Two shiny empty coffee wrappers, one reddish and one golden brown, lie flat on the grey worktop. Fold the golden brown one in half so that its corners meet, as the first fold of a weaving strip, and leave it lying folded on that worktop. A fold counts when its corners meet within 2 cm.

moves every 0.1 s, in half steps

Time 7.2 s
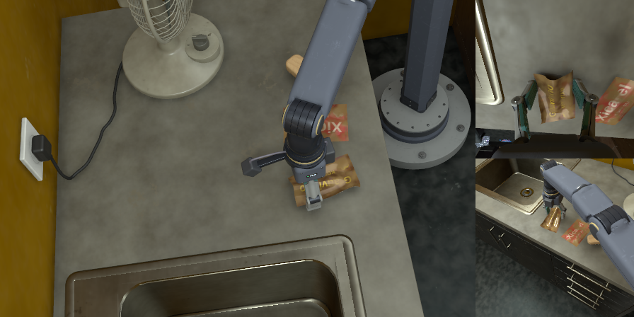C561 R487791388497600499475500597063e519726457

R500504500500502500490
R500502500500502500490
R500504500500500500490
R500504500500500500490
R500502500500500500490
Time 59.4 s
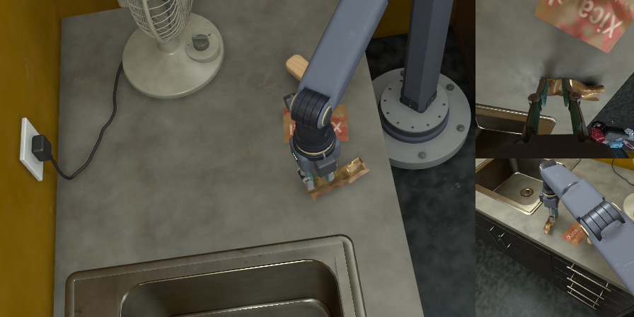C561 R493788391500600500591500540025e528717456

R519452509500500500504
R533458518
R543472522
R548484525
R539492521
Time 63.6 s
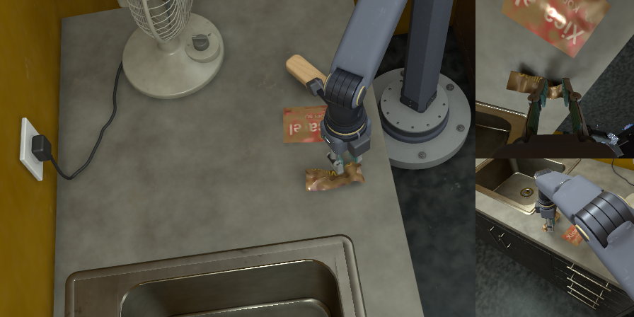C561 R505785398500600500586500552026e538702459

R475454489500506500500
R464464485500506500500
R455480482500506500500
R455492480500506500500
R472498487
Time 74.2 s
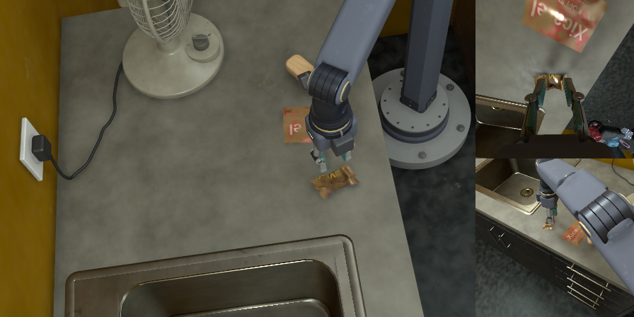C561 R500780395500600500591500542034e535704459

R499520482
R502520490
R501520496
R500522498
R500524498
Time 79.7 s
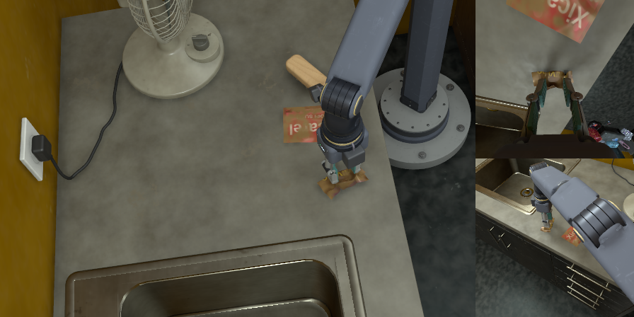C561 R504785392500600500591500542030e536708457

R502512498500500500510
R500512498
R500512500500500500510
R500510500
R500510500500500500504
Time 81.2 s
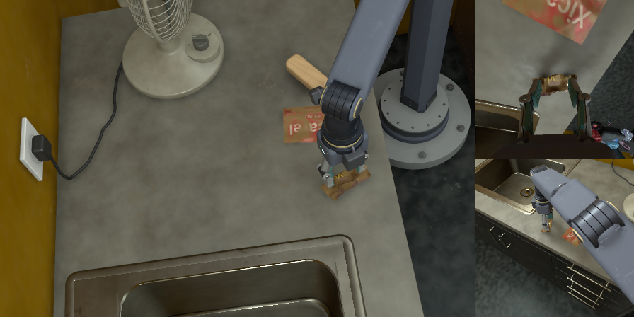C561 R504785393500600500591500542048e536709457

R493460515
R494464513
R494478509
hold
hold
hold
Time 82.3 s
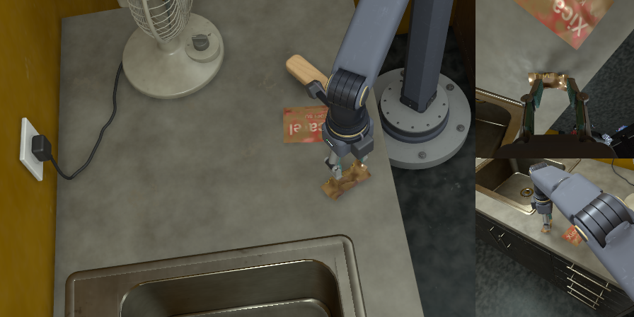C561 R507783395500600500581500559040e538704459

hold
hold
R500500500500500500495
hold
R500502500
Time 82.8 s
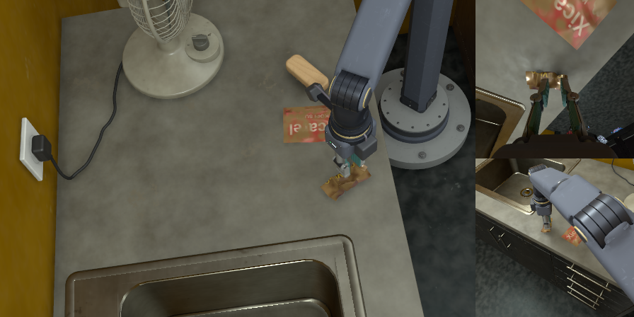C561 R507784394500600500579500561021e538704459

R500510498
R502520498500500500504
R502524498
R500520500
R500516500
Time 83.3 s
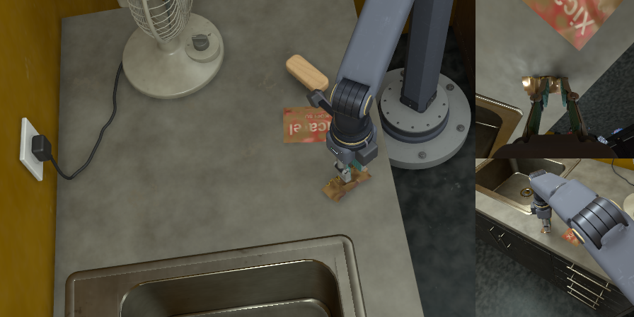C561 R507788394500600500579500561021e538706458

R500514500
R500512500
R500512500500502500505
hold
R502510498500500500508
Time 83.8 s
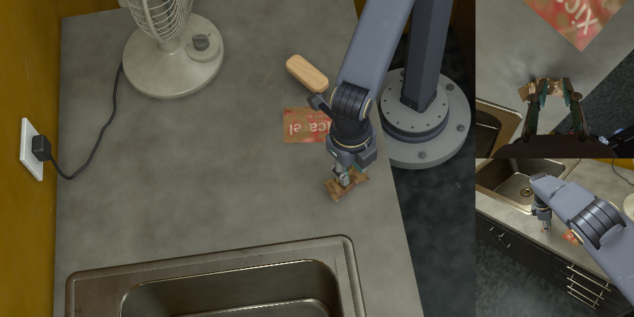C561 R507790394500600500580500560029e538707457

hold
R502508498500500498507
R504508499
R502508498500500500505
R502508498
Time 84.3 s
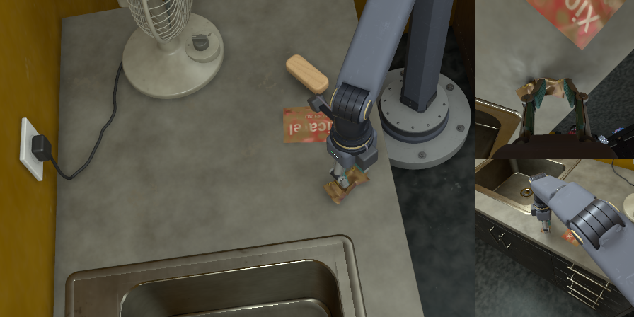C561 R508791393500600500580500560042e538708457

R502506498500500500504
hold
R502502500
R502494500
R500482502
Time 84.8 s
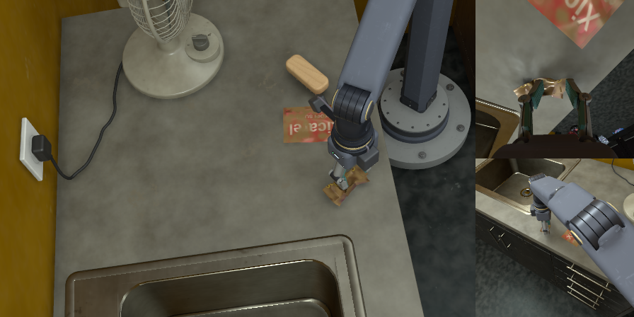C561 R508791393500600500580500560047e538708457

R495466505
R492456511
R489456514
R489466514
R492480509
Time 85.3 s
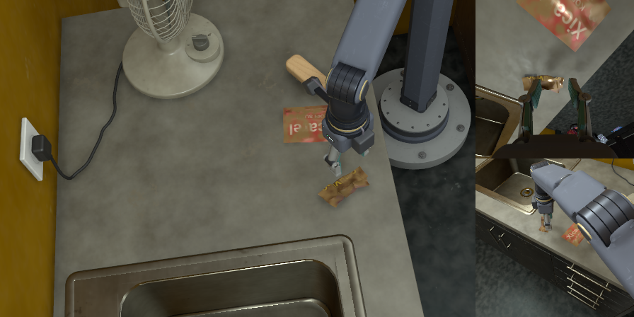C561 R506780396500600499580500560049e538701460

hold
hold
hold
R497508481502504500500
R495514460500510500503
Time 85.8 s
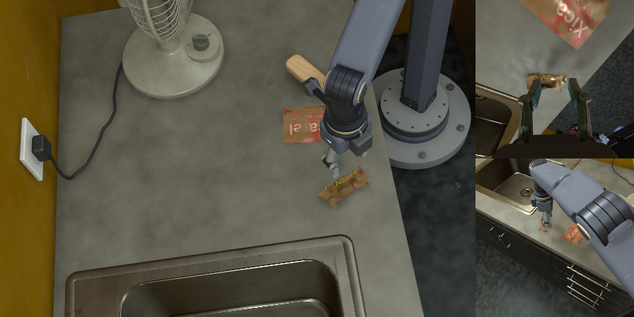C561 R505780393500600500581500559049e537703459

R494516454500512500500
R495518459500510500500
R499522473
R502526486
R506526491
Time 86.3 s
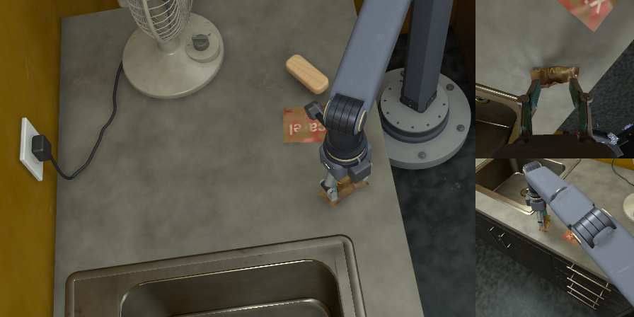C561 R505786386500600500584500554052e533718454

R505522493
R503518496
R501516496
R500514498
R500512500500500500504
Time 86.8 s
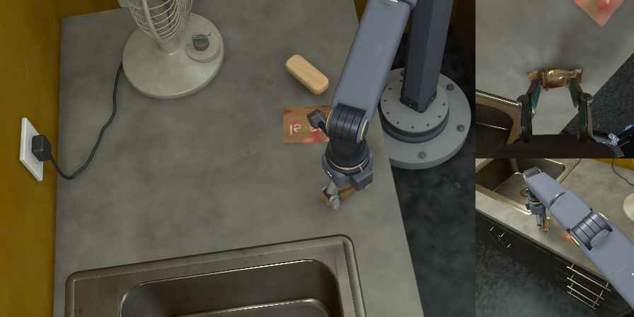C561 R505791385500600500584500554052e532722453

R500508500
R498508502500500500508
hold
R497510504500500500512
hold
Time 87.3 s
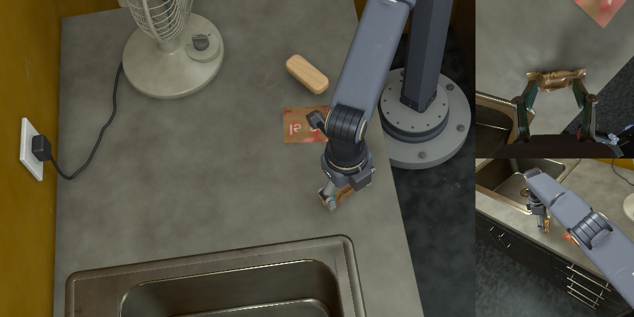C561 R505791385500600500584500554064e532722453

R499506504500500500504
R499506504
R500506502500500500504
R500506502
R497506504502500500505
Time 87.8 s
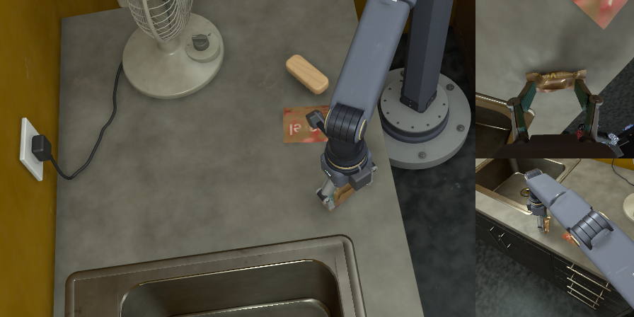C561 R505792385500600500584500554072e533721454

R497506504
R498506502500502500504
R500506502
R500506502500500500500
R500506502
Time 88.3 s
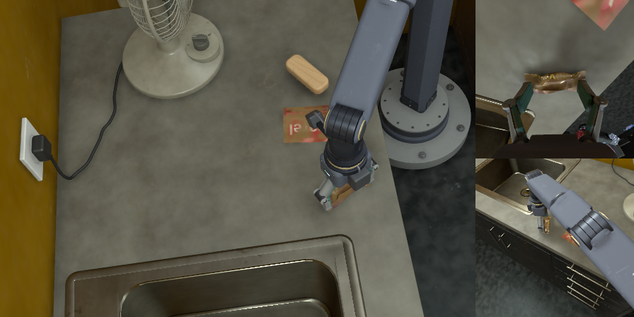C561 R505792386500600500585500553079e533721454

hold
hold
R500502502
R500494502
R499480504
R495466507
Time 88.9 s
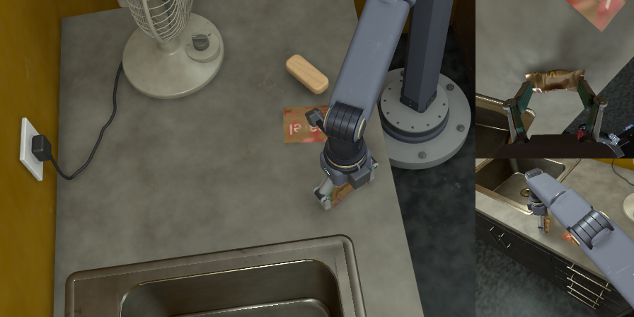C561 R505791386500600500585500553079e533719454

R492458513
R489460516
R489464516
R494480511
hold
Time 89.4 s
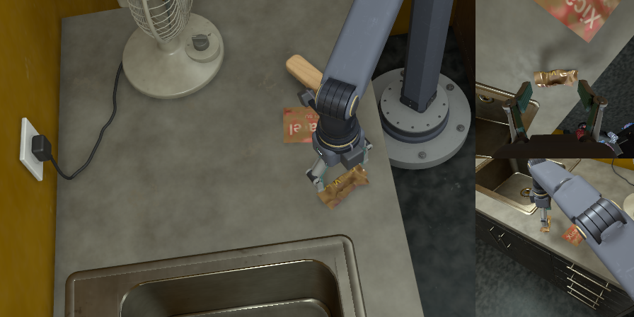C561 R502781390500600500585500553079e533711457

R500500500
hold
R500500500500498500490
R506500501500486500500
R512498500500470500473
R516498501500456500500
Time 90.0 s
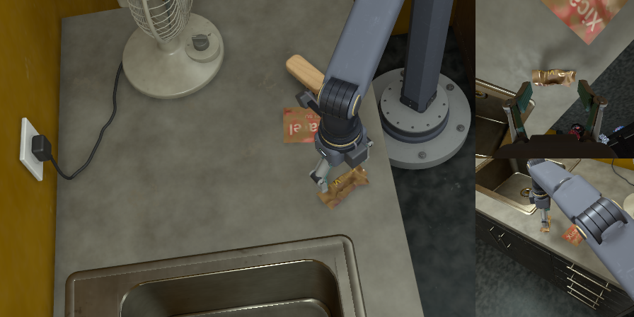C561 R503781390500600500578500563078e534710457

R518500501500446500460
R520504502500442500461
R520504502500442500460
R520506502500440500466
R518508501500442500500
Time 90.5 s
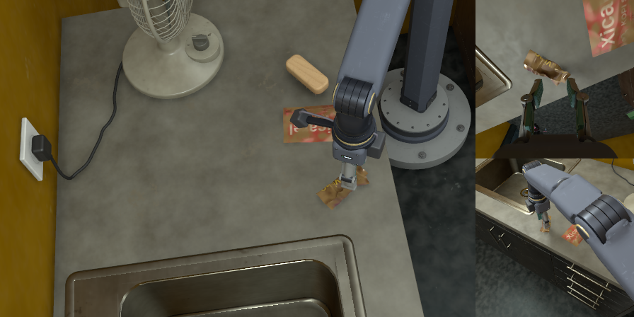C561 R509782390500600500533500595038e535707458

R516510501500450500500
R514508501500458500500
R508506501500468500500
R506504501500480500500
R502502500500490500500
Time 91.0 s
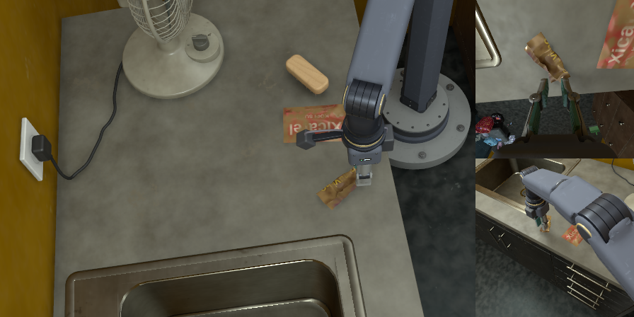C561 R512784390500600500497500600023e536706458

hold
R500500500
hold
R502502500
R504514499
R506526499
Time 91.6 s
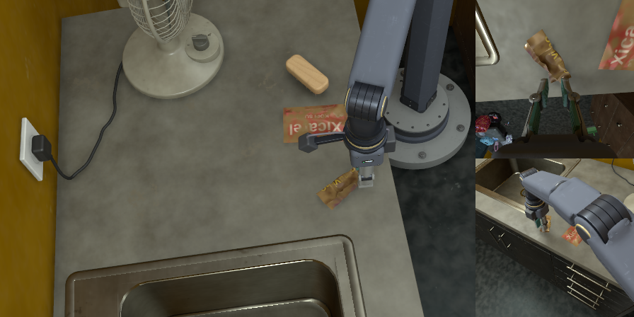C561 R513786390500600500495500600023e536706458

R506526499
R504520499
R502516500
R500512500500500500495
R500506498
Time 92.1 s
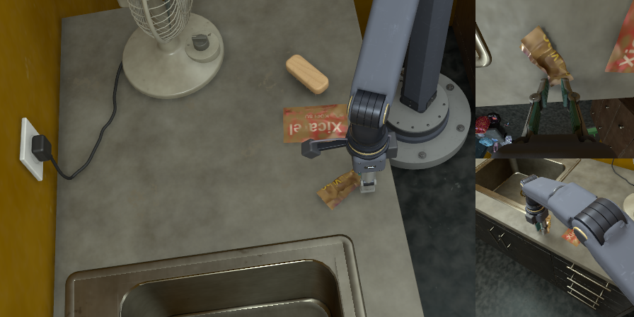C561 R514790390500600500495500600023e536708457

R500506498500500500490
R499506496
R499506496
hold
hold
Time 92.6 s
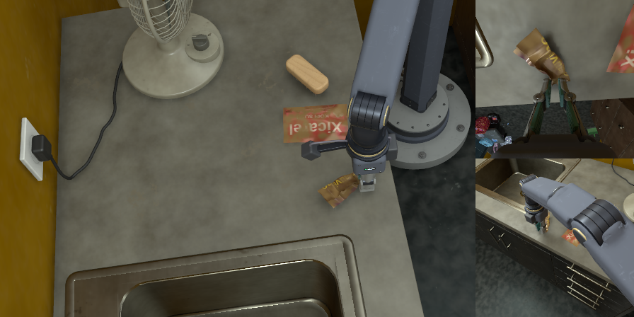C561 R513790389500600500495500600013e536709456

R500506500500500500495
hold
hold
hold
R502504500500500498507
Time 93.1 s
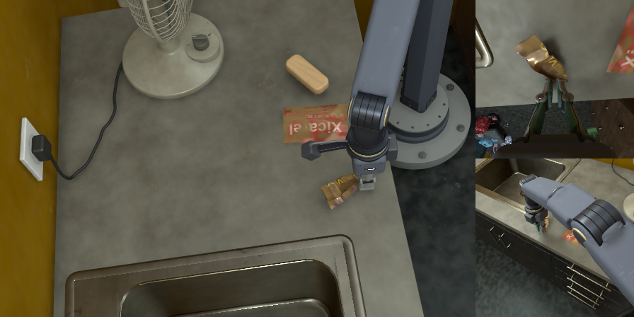C561 R513790389500600500495500600007e536709456

R502498500
R500494500500500500517
R498492500
R500496500
hold
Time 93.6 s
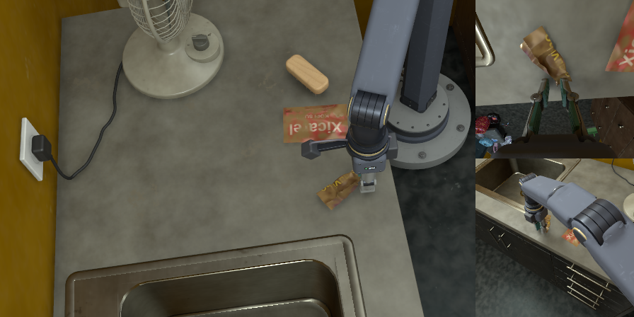C561 R514789389500600500495500600024e536709457

hold
hold
R500496500500500500506
R498484502
R495468503500500500516
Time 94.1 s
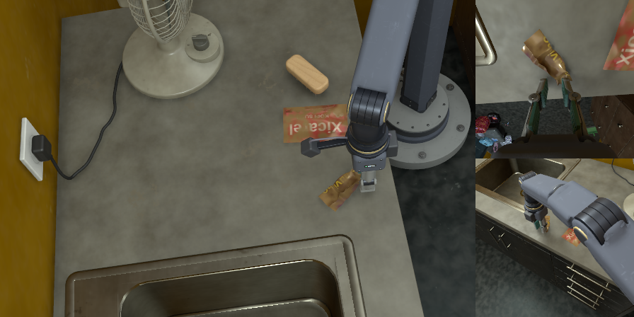C561 R513787390500600500495500600027e536708457

R489458506
R486454510500500500519
R484460509
R486472508
R493486505
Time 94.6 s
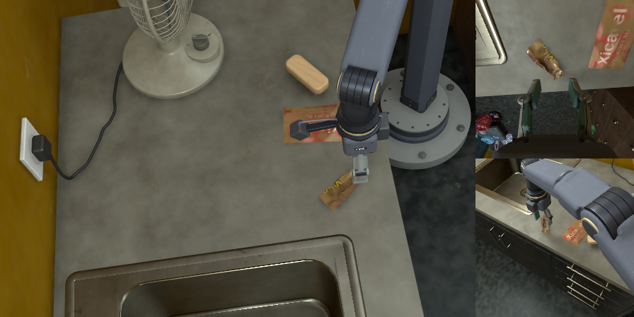C561 R510777392500600500495500600050e535702460

hold
hold
R500500498
hold
R500500500
R500498500500500500540
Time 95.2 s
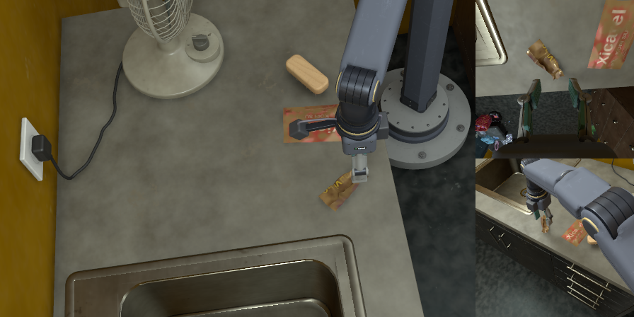C561 R510776392500600500495500600050e535702460

R496486499500500500540
R494472497500500500540
R492466497500500500540
R492466497500500500540
R492468497500500500537
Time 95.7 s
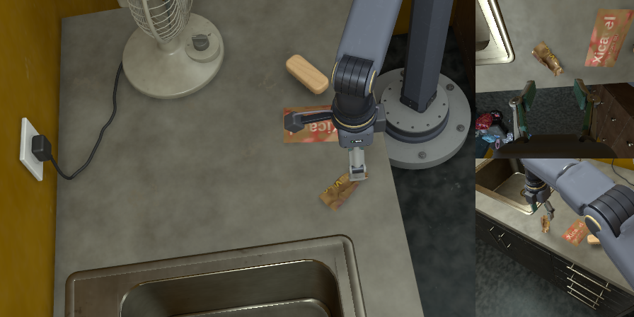C561 R508768391500600500495500600071e534702461

R492470497
R496482499
hold
R500500500
hold
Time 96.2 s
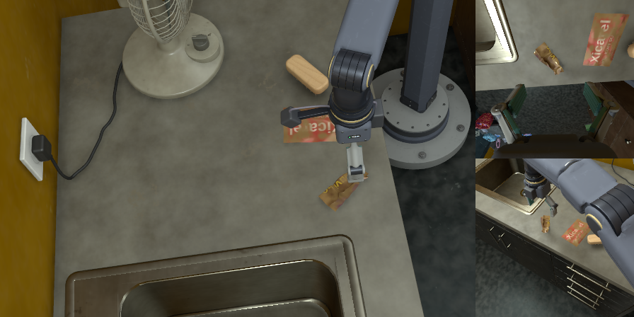C561 R507765391500600500495500600096e533702461

hold
hold
hold
hold
hold
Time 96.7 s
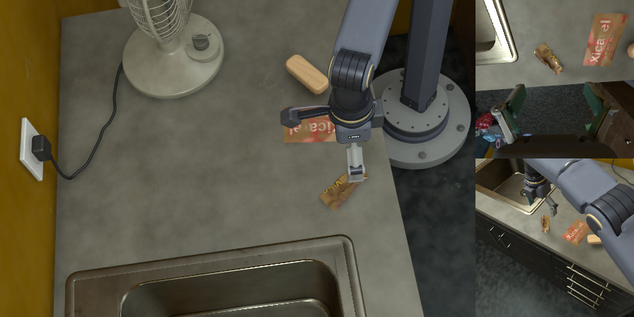C561 R507765391500600500495500600096e533702461

hold
hold
hold
hold
hold
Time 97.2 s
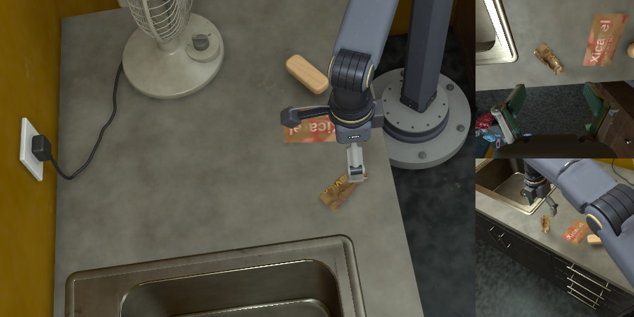C561 R507765391500600500495500600096e533702461

done
